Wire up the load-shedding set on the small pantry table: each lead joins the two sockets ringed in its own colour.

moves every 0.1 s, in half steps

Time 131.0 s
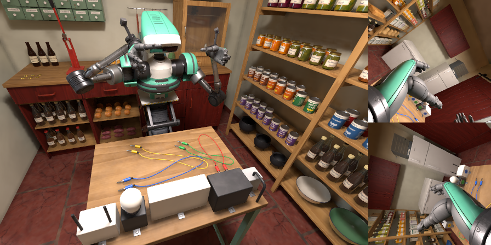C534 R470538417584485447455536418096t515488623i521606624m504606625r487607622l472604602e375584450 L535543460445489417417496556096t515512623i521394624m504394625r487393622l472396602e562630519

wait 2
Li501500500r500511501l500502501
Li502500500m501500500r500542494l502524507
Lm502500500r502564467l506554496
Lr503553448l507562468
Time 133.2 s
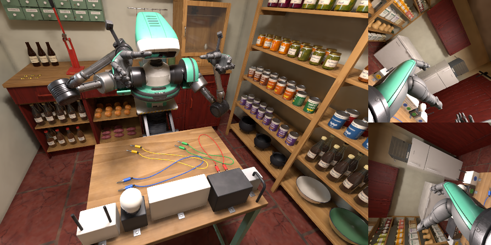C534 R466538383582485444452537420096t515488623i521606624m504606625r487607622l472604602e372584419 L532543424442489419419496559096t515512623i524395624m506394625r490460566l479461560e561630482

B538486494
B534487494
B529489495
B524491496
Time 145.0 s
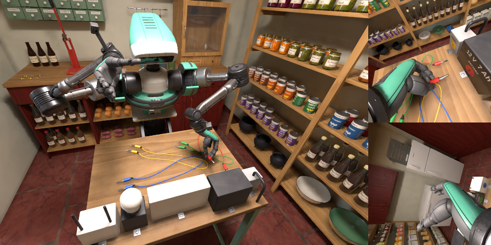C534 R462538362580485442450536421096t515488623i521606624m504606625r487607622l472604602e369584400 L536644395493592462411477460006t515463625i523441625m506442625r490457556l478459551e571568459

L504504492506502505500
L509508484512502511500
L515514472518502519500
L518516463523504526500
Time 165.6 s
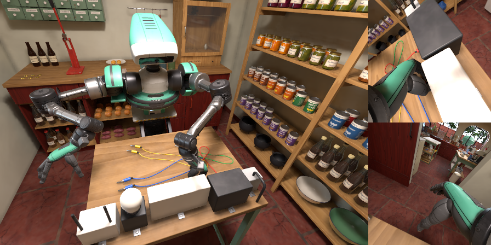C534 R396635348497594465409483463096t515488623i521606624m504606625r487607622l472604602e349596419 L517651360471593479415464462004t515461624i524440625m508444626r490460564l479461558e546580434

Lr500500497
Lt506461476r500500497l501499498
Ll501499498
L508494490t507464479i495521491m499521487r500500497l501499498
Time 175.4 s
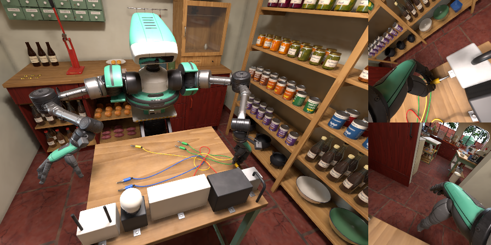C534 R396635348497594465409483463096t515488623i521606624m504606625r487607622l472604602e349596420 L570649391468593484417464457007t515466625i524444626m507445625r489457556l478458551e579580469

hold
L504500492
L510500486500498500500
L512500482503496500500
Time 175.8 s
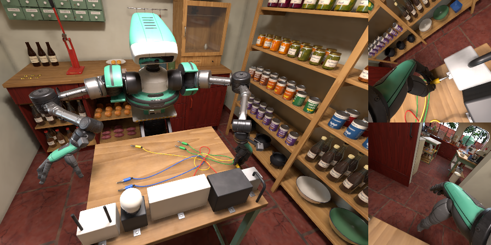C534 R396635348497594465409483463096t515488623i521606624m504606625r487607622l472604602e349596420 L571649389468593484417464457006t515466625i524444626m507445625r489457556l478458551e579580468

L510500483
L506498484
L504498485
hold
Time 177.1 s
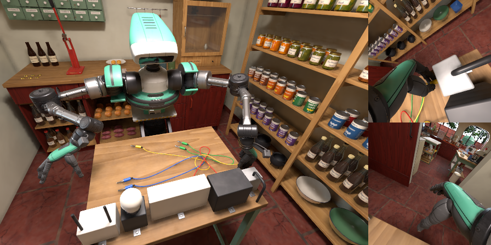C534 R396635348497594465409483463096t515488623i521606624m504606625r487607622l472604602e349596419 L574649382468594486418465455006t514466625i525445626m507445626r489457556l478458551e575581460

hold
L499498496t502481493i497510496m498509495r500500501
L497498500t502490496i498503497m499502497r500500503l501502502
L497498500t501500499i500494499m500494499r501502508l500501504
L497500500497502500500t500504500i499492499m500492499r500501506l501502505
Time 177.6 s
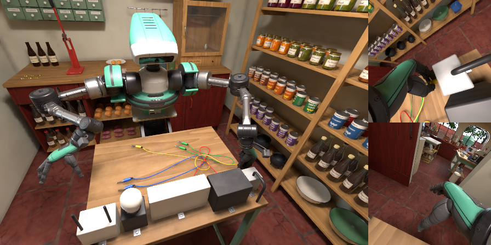C534 R396635348497594465409483463096t515488623i521606624m504606625r487607622l472604602e349596420 L574649382468594485418465455008t515466624i524442626m506443625r490458559l478460553e575580461

L497502502493504497500t500505500i500493499m500492500l500501504
L496506505489506495500i499495500m500494500r500500502l500500502
L496506505488506496500i500499500m500498500r500500502l500500502
L498504504492504499500t500496500i500502500m500503500r500501503l501500503
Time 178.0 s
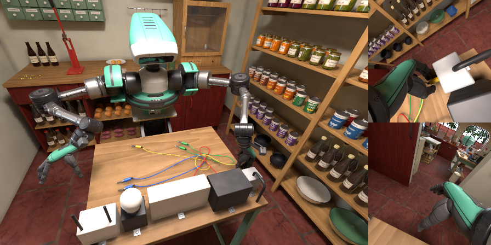C534 R396635348497594465409483463096t515488623i521606624m504606625r487607622l472604602e349596420 L573650382470593480415464460020t515470624i524435625m506435625r490459564l478460557e577581464

L498502501494502499500t500495500i500504500m500504500e503494508
L500500497i500504500m500504500
Lt500496500i500504500m500505500
Lt500496500i500504500
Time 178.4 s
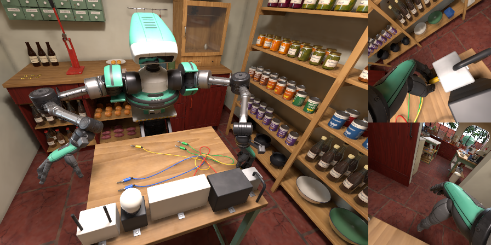C534 R396635348497594465409483463096t515488623i521606624m504606625r487607622l472604602e349595420 L573650382470593478415464462011t514466624i524440625m506440625r490460566l479461559e577580465

L501500502t501501500i499500500m500505500
L500500500m500505500
L501498494t501490497i499505498m500503498
L501498487t503472489i498513495m499509494r500500497l500500498
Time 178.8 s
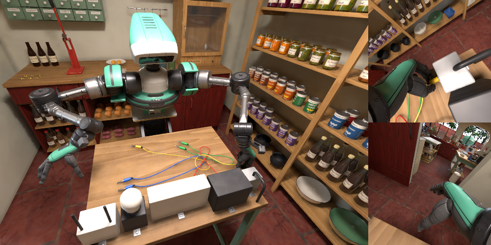C534 R396635348497594465409483463096t515488623i521606624m504606625r487607622l472604602e349595420 L573650382470593478415464462010t515467624i523440625m506443626r490460566l479461559e577580465

L502496482t505461480i497519492m499515490
L504496478t507459477i496521491m499519489r500500497l501500497
L506496474m498520489r500500497
L508496470t507462478i498522490r500500497l501499498
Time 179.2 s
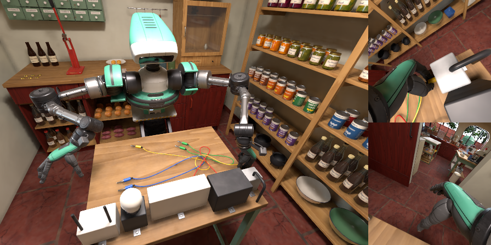C534 R396635348497594465409483463096t515488623i521606624m504606625r487607622l472604602e349595420 L573650380470593479415464461005t512462623i517440625m505442625r490460563l479461557e576580462

Li503524489l500500498
Lm499521488r500500497l500500498
Lt508462478i500522490m499520489l500500498
L504494485
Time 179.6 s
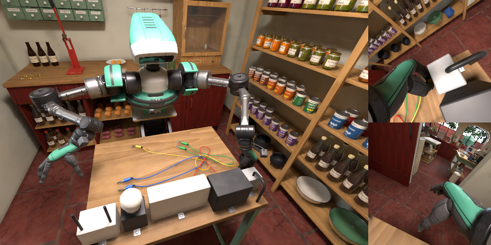C534 R396635348497594465409483463096t515488623i521606624m504606625r487607622l472604602e349595420 L574651379470593479415464461005t513461623i519440625m505442625r490460560l479460554e575580461

Lr500499498l500499498
hold
L503494490t509465480m502519489r500499498l500499498
L502496499t508467483i500520492m502518491r500499498
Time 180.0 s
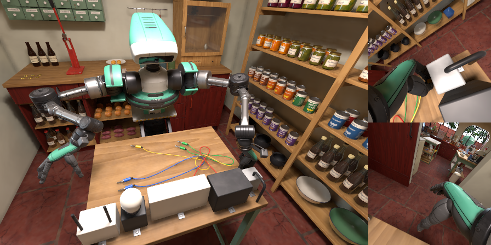C534 R396635348497594465409483463096t515488623i521606624m504606625r487607622l472604602e349595420 L573651378470593479415464461004t512461623i520440625m503442625r490459557l478459552e575580461

L501496509t507469484i501519492m502516491l500499499
L500496510t507471486i501518493m503515492r500499499
Lr500498499
Lt505472487
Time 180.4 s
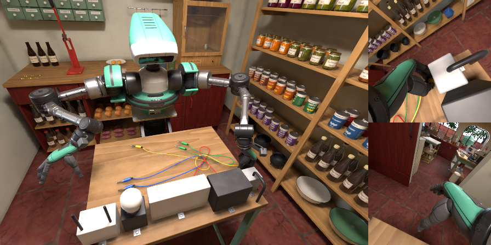C534 R396635348497594466409483463096t515488623i521606624m504606625r487607622l472604602e349595420 L573651379470593478415463462004t515461623i525440626m505443625r490457556l478458551e576580463

Li496517494m500514493
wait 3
Ri501500500r500492501l500499501 L502498503m500515492
Ri502500500m501500500r500462496l502480507
Rm502500500r502437471l505448499
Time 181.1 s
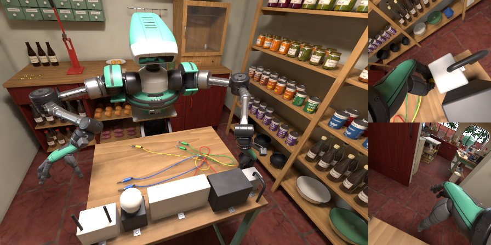C534 R396635348497594466409483463096t515488623i522605624m504606625r487583622l473593607e349595420 L573651380470593478415463462004t516461623i524440626m507443625r490457556l478458551e576580463

Ri502500500m502500500r502445450l507437472
Rr502472451l505457452
Rr501494471
Rl500500481
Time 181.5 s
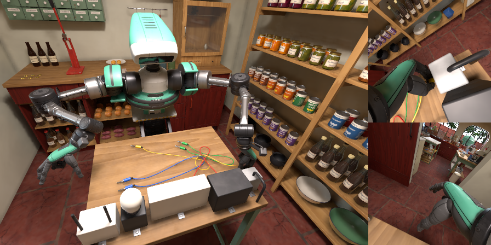C534 R396635348497594466409483463096t515488623i524605624m506606625r490540568l478539563e349595420 L573651380470593478415463462004t516461623i524440626m507443625r490457556l478458551e576580463

Rr500501497
R505498507500504500500t500505501i500491501m500494500r500501499l501500498 L503498500t503475489i497516494m498513493r499500501
R511498516499512496500t500511501i500486501m500489500 Lt501489496i499507497m499504497r499500503l501502502
R518498522501520492500t500511501i500486500m500488500e512496482 L504498499t500505500i500498499m500495499r500502507l500501504
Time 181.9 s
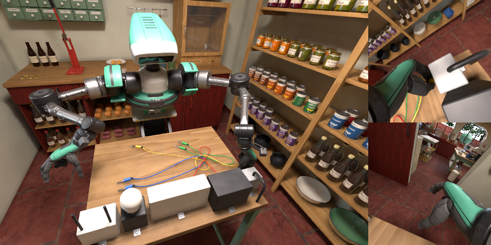C534 R398635350497594465406485468086t515495624i524594626m506599625r490540567l479539560e349596419 L573651380470593478415464462006t515462624i524440626m507443625r490457557l478459552e576580463

R520500525502522489500t500513500i500489500m500488500e513488481 Lt500511501i500494500m500491500r500503508l501502505
R522498524503522490500t500512500i500488500m500488500e517470479 Lt500511501i500494500m499491500r500502506l500501504
R521498527503522490500t500513500i500487500m500488500e516456481 Lt500509501i500495500r500501504
R522498531502526489500t500513500i500488500m500488500e516446481 L498500501t500503500i500499500m500498500l500500502
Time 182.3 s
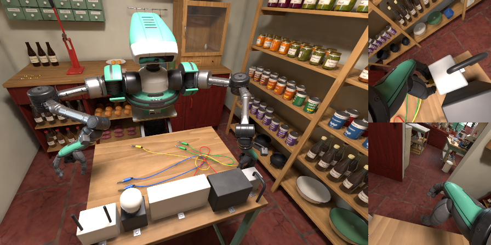C534 R402635355498594467402492483057t515510624i524579625m506584625r490540567l479539560e352590415 L574650379470593478415464462025t515473625i524434625m506433625r490460565l478461557e576580463

R530500543504536485500t500512500i500488500m500488500e523440477
R538498551505546482500t500510500i500488500m500488500e532442473 Lt500499500m500501500l501500502
R548494562507556478500t500509500i500495500m500488500e538446474 L502488503m500501500e500494500
R555498571507562475500t500509500i500495500m500495500e538460474 L505478514e505490511
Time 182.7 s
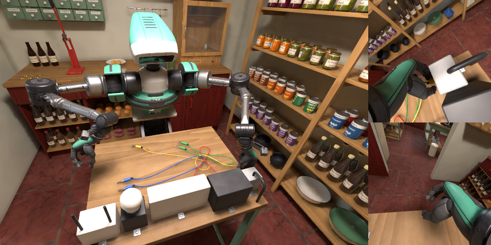C534 R409635364500595469401503511033t515521624i524568625m506571625r490540567l479539560e358579410 L574650379470593478415464462024t515473624i524434626m506434625r490460566l479461559e576580463

R559502578509568474500t500503500i500498500m500495500e537462479 L504466527l500500501
R561504580510570473500t500503500e531464485 L505458538500500497500
R562502578512572475500t500505499i499497499m500496499r500500499l500500499e522474490 L501452550499500496500
R563506580512570475500t502519494i499490497m500490496r500500497l500500498e516492491 L495454567500502493500
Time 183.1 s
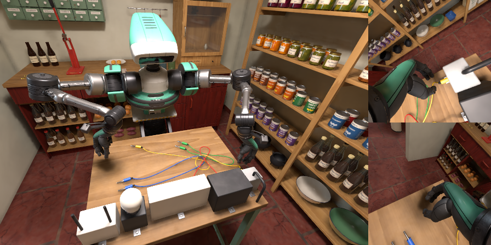C534 R422635382502597474424518562022t515528624i523565625m506565625r490540566l479539560e365572406 L575641388472593478414465462023t515473625i524434626m506434625r490460566l479461559e579577470

R563508580513570476500t500503499i500498499m500498499r500500499l500500499 L500458576498504480500
R562512578514570475500t500497501i501503501m500502501r500500501 L513464581496506463500
R562512578516572477500l500500501 L527472574494508450500
R561516580515572480500r500500501 L539488563497508443500
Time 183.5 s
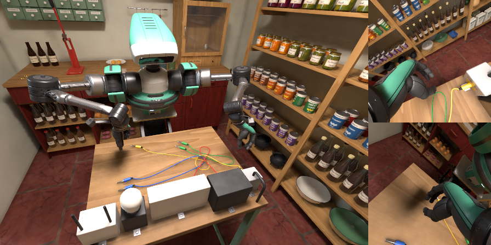C534 R435638398505598480466520592021t515529624i524565625m506565625r490540566l478539559e365574405 L579635404497597475406488467023t515473625i524434626m506434625r490460566l479461559e584577485

R561518577516570481500i500501500 L546498548498508448500
R560522575516568481500 L546500541500510458500
R554522567514562485500 L539500534501508470500
R546520558514554488500 L528500527502506482500
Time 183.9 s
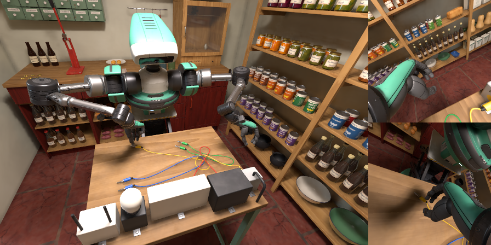C534 R446642413507599487512513598022t515528624i524566625m506565625r490540566l478539560e363577406 L589635412521594474405514473023t515473625i524434626m506434625r490460566l479461559e585581494

R537516545510542490500 L518500515503504490500
R526512530507530493500 L506500505502502496500
R514506517504516495500
R506502508502506496500 L500500500
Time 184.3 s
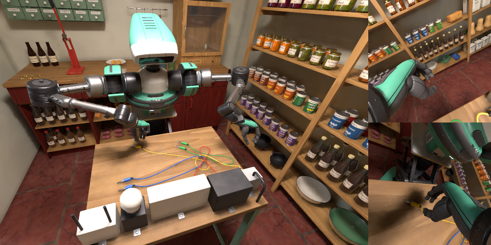C534 R450644419508599490530508595022t515528624i524566625m506565625r490540566l478539560e361579407 L590635413523594475405517474023t515473625i524434626m506434625r490460566l479461559e585582496

hold
hold
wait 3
R499502498
hold
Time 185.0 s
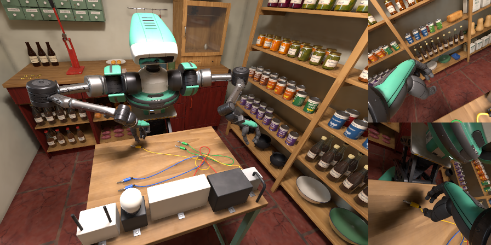C534 R451644419509599490530507595022t515528624i524566625m506565625r490540566l478539560e361580407 L590635413523594475405517474023t515473625i524434626m506434625r490460566l479461559e585582496

hold
hold
R499510498506498505500
R498522497514496510500
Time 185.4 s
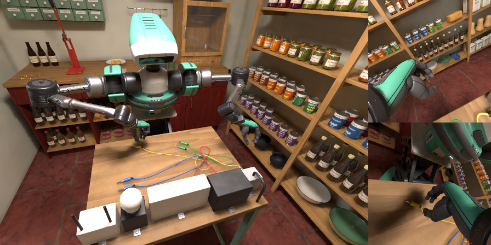C534 R450645418508599491530506595022t515528624i524566625m506565625r490540566l478539560e361580407 L590635413523594475405517474023t515473625i524434626m506434625r490460566l479461559e585582496

R497534492523494516500
R497540492524494517500
R497540495519494513500
R496536498510496508500t500502500i500498500m500498500
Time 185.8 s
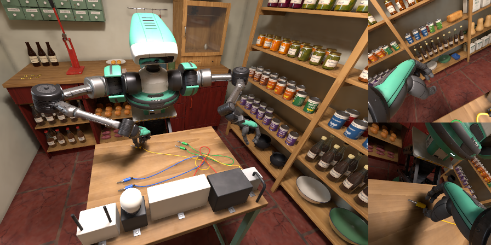C534 R450653418498600507526494596022t515528624i524566625m506565625r490540566l478539560e369583401 L590635413523594475405517474023t515473625i524434626m506434625r490460566l479461559e585582496

R497528500t500505500i500496500m500495500
R500522500500500500500i500496500
Rt500504500i500496500m500495500
R500504500t500504500i500496500m500495500
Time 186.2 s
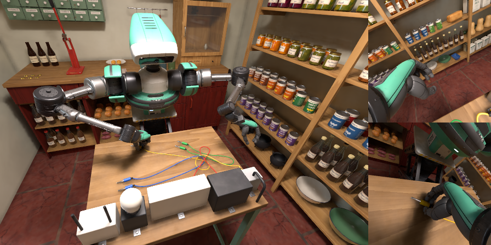C534 R449657418496600508525493597013t516533624i524561625m506560625r490540566l478539560e370584400 L590635413523594475405517474023t515473625i524434626m506434625r490460566l479461559e585582496

Ri500496500m500495500
Rt499504500i500495500m500495500
Rt499500500i500499500m500499500
Rt500506498i499498499m500498498r500500499l501500499
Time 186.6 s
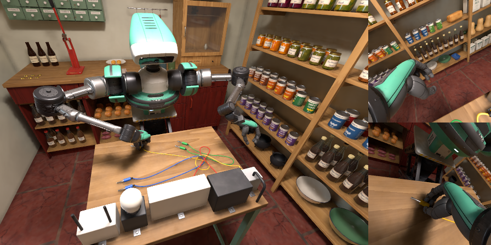C534 R449657418496600508525493597009t516533625i524558626m506557626r490540566l478539560e370584400 L590635413523594475405517474023t515473625i524434626m506434625r490460566l479461559e585582496

Rt500512496i499496498m500495497r500500497l501500497
Rt501516495i498494498m500493497
Rt501514495r500500497
Ri499494498r500500497l501501497
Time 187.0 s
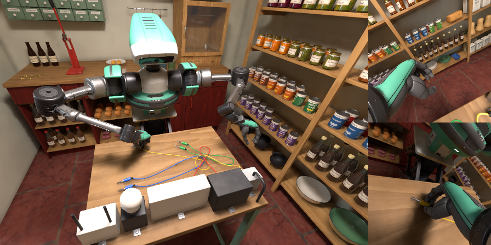C534 R449657418496600508525493597007t516535624i523558625m506557625r490540563l479539557e370584400 L590635413523594475405517474023t515473625i524434626m506434625r490460566l479461559e585582496

R498498501m499493497
R500484500r500500497
R502468499499496498500r500500497l500500498e500482503
R511456492495482493500t500511497m500494497l500500498
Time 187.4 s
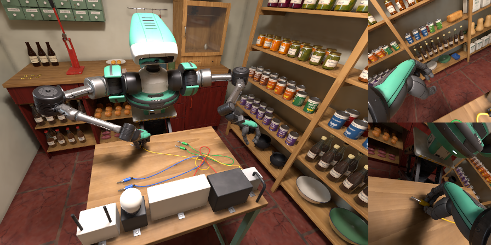C534 R449655418496600508525493597007t516535624i524558625m506557625r490540560l479540554e370583400 L590635413523594475405517474023t515473625i524434626m506434625r490460566l479461559e585582496

R523452484489468488500r500501497l500500498
R536456478482452485500l500501498
R541460471477442484500i499495498
R544468469475438486500
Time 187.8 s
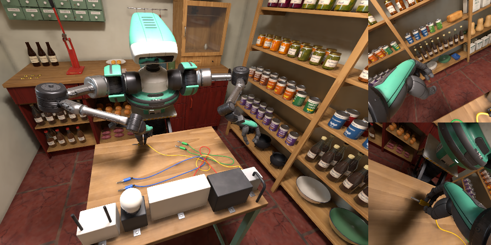C534 R456646413506600497494503600007t516535624i524558625m506556625r490541557l479541552e378578397 L590635413523594475405517474023t515473625i524434626m506434625r490460566l479461559e585581496

R546474468475438488500r500501499l500501499
R548480467474436491500e572468484
R550484463475434496500t500510497i499496499m500496498
R553490461476434500500r499501499
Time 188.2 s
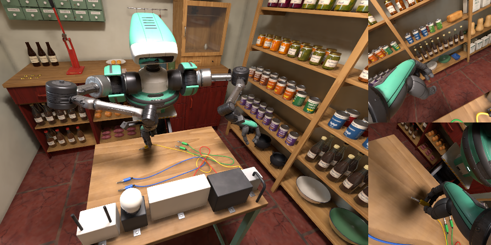C534 R466641405516598485452521585008t516535624i524558625m506557625r490542556l478542551e392573393 L590635413523594475405517474023t515473625i524434626m506434625r490460566l479461559e585582496

R556494458477434502500
R556500458476434504500t501512496i499495498m499494497
R556502458476436507500t501513496i499494498r500501500
R558506457476436507500m499493497
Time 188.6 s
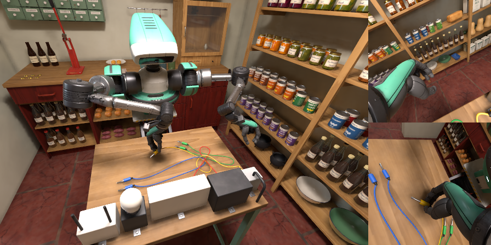C534 R478641396522595479419530550007t516535624i524558625m506557625r490543556l478542551e409570392 L590635413523594475405517474023t515473625i524434626m506434625r490460566l479461559e585582496

R558508454477436509500
R558510454476436512500e571490514
R555510457476438512500m500494497e565490516
R550508463481446511500e552494515
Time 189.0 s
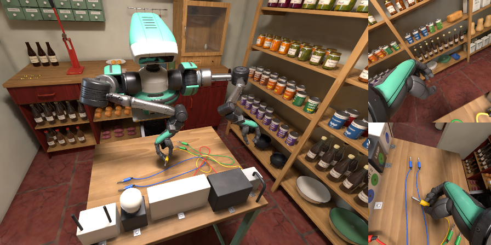C534 R490642387526593475404528504007t516535624i524558625m506557625r490543556l478542551e423568394 L590635413523594475405517474023t515473625i524434626m506434625r490460566l479461559e585581496

R541510469484454509500e541498513
R530506474487466506500
R520504483491478504500
R510502493495490503500
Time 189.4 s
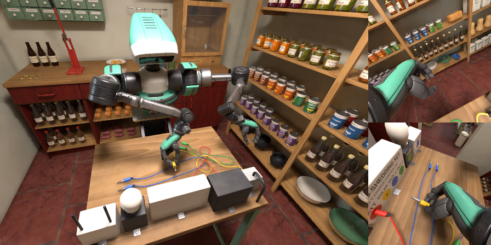C534 R497644382527593474405521478007t516535624i524558625m506557625r490543556l478542551e430568396 L590635413523594475405517474023t515473625i524434626m506434625r490460566l479461559e585581496

hold
hold
R497500500499500498500
hold
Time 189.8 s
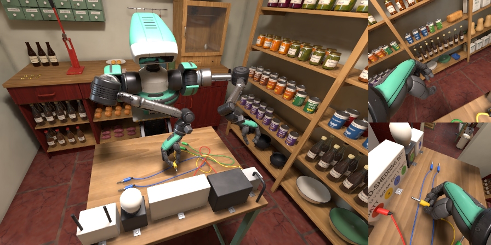C534 R497644382527593473405521476007t516535624i524558625m506557625r490543556l478542551e430568396 L590635413523594475405517474023t515473625i524434626m506434625r490460566l479461559e585581496

hold
R503502490509498499500
R506506481518496497500
R509512467527492496500
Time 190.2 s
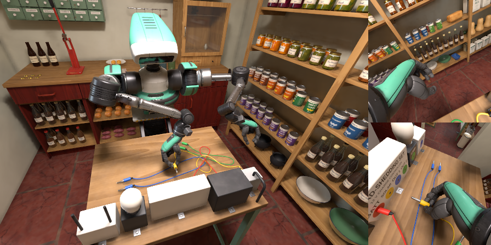C534 R498645380528593477406522476007t516535624i524558625m506557625r490543556l478542551e429569396 L590635413523594475405517474023t515473625i524434626m506434625r490460566l479461559e585581496

R510518459533490494500
R512518450535490495500
R513516452533492494500
R511510460521494495500
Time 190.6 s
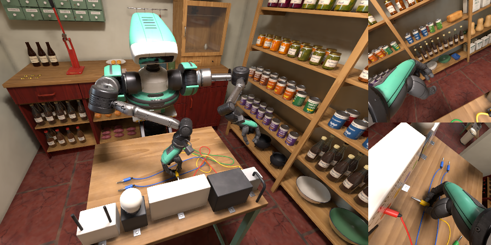C534 R500648373531595500408531476007t516535624i524558625m506557625r490543556l478542551e428576394 L590635413523594475405517474023t515473625i524434626m506434625r490460566l479461559e585581496

R508506473512496496500
R504500485
hold
hold
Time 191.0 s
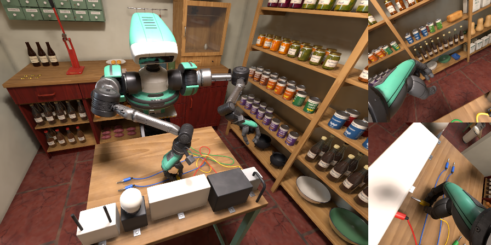C534 R502649368533594509409534477007t516535624i524558625m506557625r490543556l478542551e429578394 L590635413523594475405517474023t515473625i524434626m506434625r490460566l479461559e585581496

hold
R501500492497498500500
R505500482
R506500481498498501500
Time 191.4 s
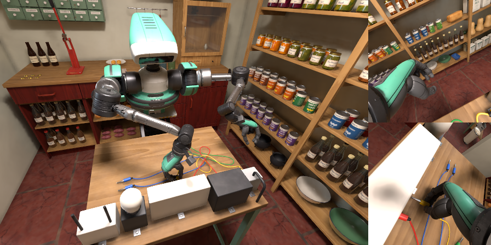C534 R502649366533594508409534475007t516535624i524558625m506557625r490543556l478542551e430579394 L590635413523594475405517474023t515473625i524434626m506434625r490460566l479461559e585581496

R506500481
R506500484
R505500487
R501498492
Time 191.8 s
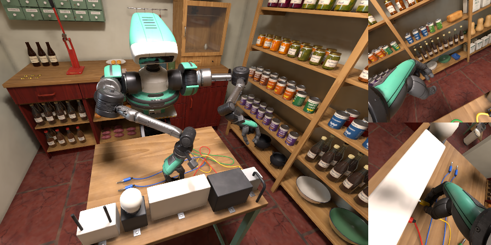C534 R503650363533594508409534475007t516535624i524558625m506557625r490543556l478542551e433580394 L590635413523594475405517474023t515473625i524434626m506434625r490460566l479461559e585581496

hold
hold
R500500500
R502500499t501515494i498492497
R504498492t501517494i498491497m500493497
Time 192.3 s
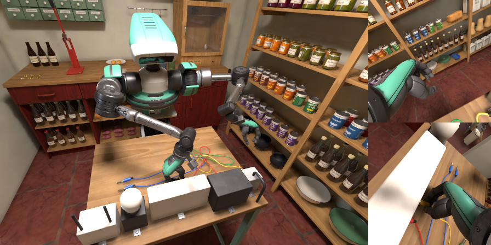C534 R504649362533594508409534475007t516536624i524558625m506557625r490543556l478542551e433580394 L590635413523594475405517474023t515473625i524434626m506434625r490460566l479461559e585581496

R509496484t501518494m500492497
R510498479
R508498477
R506498484i498490496
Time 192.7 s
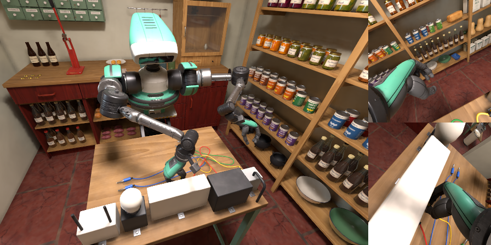C534 R505649359532594509409533475007t515536624i523558625m506557626r490543556l478542551e436581396 L590635413523594475405517474023t515473625i524434626m506434625r490460566l479461559e585581496

R503498490
hold
hold
R502500496t501509497i500495498m500495498
R500500500496500498500t501500500i501500500m500499500
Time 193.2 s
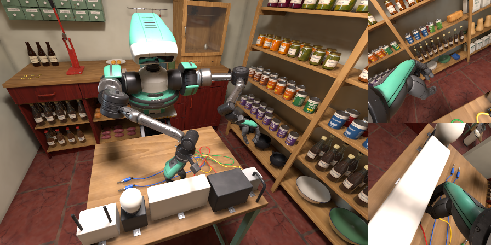C534 R505649359532594509409534475007t515536624i523559625m506557626r490543556l478542551e437581396 L590635413523594475405517474023t515473625i524434626m506434625r490460566l479461559e585581496

R500502503493502497500t500499500i500501500m500501500
R499506506488506496500t500499500i499502500m500502500
R500508507488506496500t499498500i499502500m500503500
R500506507490504497500t500507498i500497499m500496498r500497510l501497509
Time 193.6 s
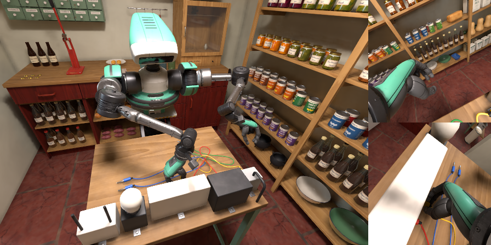C534 R505650360535594501409534475012t515533625i523561625m506559626r490543556l478542551e434580395 L590635413523594475405517474023t515473625i524434626m506434625r490460566l479461559e585581496

R500504503t501518494i499491497m500490496r500498507l501498507
Rt503527490i499487496m499486494r500499503l500499503
R499500498t503529487i498485494m499486493r500500497l501501498
Rt504531485i498485494m499485492r500500497
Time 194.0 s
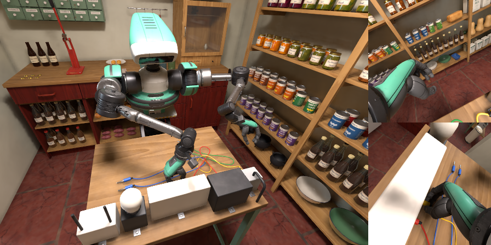C534 R505651360535594499409534475006t515536624i524559625m505557625r490541561l479540556e433580395 L590635413523594475405517474023t515473625i524434626m506434625r490460566l479461559e585581496

Rt504531485i497485494r500500497l501501498
Rt504532485l500500498
R503498493t504532484i497484493m499484491r500501497l500500498
R506498488t505534483i497483493m499483491l500500498
